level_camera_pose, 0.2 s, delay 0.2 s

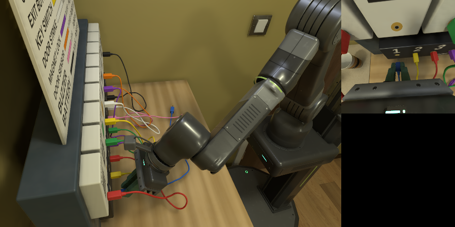R -71 553 310, -57 81 -13, -22 0 98, 13. Camera 643, 5 68 73, 100 -7 0
R482638327443581487478500598013

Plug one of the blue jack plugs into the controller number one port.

R481639327443581487478500598000
